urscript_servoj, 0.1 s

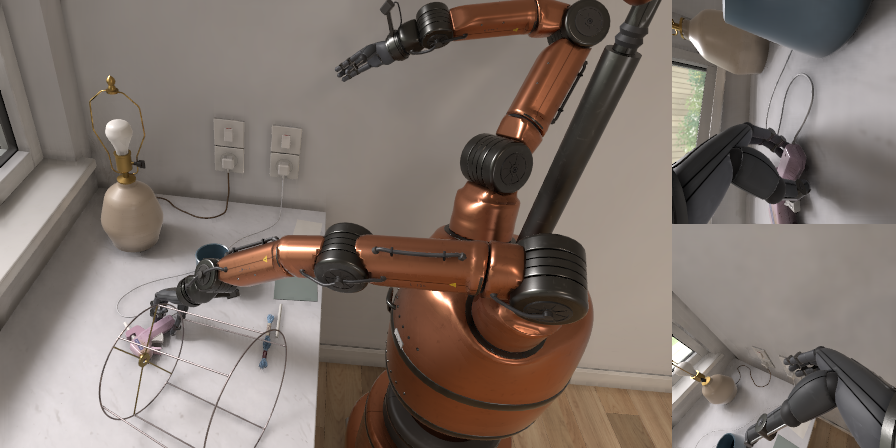R joints -22 -34 -27 134 110 -38 -46, 362 -359 1265, 77 36 -54, 17 -92 -37, 81, tips 13 -10 103, 18 89 104, 3 90 105, -11 90 102. L joints -10 100 -7 34 -58 13 11, 698 1 776, 25 34 -91, -78 63 3, 42, tips 13 -12 105, 19 -67 106, 5 -66 105, -9 -34 55. Torso joints 192. Camera 416 737 1688, -6 -79 -62, -99 -2 12
servoj([-0.3871, -0.5881, -0.4771, 2.3330, 1.9211, -0.6592, -0.7967]) # right
rq_move(0) # right
set_thumb([0.013, -0.010, 0.103]) # right
set_index([0.018, 0.089, 0.104]) # right
set_middle([0.003, 0.090, 0.105]) # right
set_ring([-0.011, 0.090, 0.102]) # right
servoj([-0.1711, 1.7384, -0.1191, 0.5936, -1.0070, 0.2257, 0.1909]) # left
rq_move(122) # left
set_thumb([0.013, -0.012, 0.105]) # left
set_index([0.019, -0.067, 0.106]) # left
set_middle([0.005, -0.066, 0.105]) # left
set_ring([-0.009, -0.034, 0.055]) # left
set_torso([0.192])

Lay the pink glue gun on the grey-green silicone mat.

servoj([-0.3874, -0.5883, -0.4765, 2.3324, 1.9219, -0.6602, -0.7973]) # right
servoj([-0.1800, 1.7258, -0.1358, 0.6204, -1.0084, 0.2251, 0.2107]) # left
rq_move(148) # left
set_thumb([0.013, -0.016, 0.105]) # left
set_index([0.020, -0.061, 0.106]) # left
set_middle([0.005, -0.062, 0.105]) # left
set_ring([-0.009, -0.033, 0.055]) # left
